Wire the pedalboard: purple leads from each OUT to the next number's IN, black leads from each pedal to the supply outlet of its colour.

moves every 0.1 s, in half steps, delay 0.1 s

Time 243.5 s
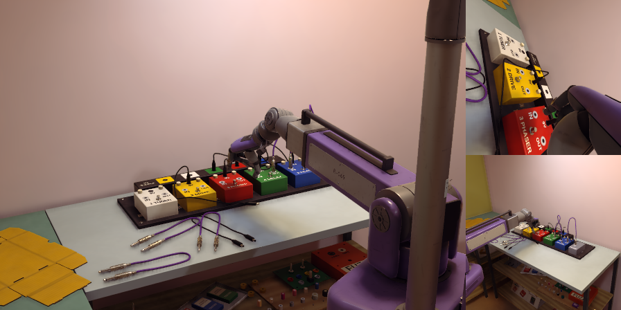C520 R501672688501597526412488546045t515504622i515591622m506536587r492531578l482532570e540629644

R482502493482538499500
R481502495482538499500
R481500495484538501500
R482502493486538500500
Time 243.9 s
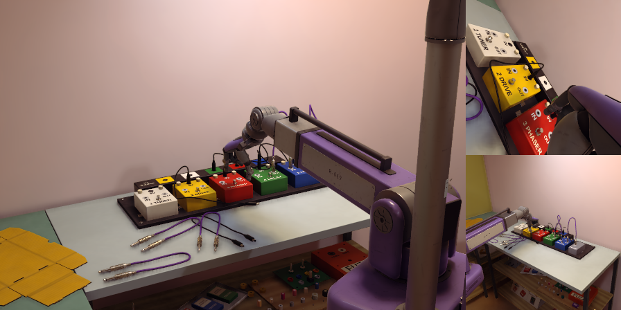C520 R498673687506599513427496569045t515504622i515591622m506536587r492531578l482532570e531627643

R482502493486538500500
R482502493486538499500
R482500493486538499500
R483500495488540500500
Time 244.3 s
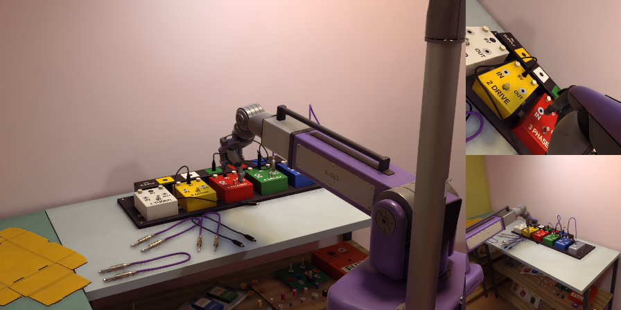C520 R493674685508600499451505587045t515504622i515591622m506536587r492531578l482532570e521625643

R483502495490540500500
R482504493490540500500
R484502493490540500500
R484502493492540501500
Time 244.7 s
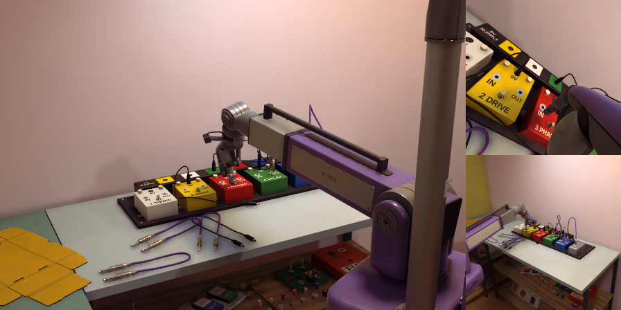C520 R490674684507599491474511596045t515504622i515591622m506536587r492531578l482532570e514624643

R484502493494540501500
R482504491494540501500
R482502491494540501500
R484502493496540501500
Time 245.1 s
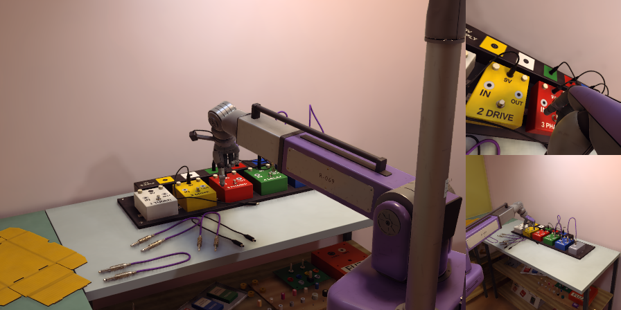C520 R486675682502599484505516599045t515504622i515591622m506536587r492531578l482532570e504624643

R484504491496540501500
R484504491498540500500
R484506491498540502500
R484506491500540502500
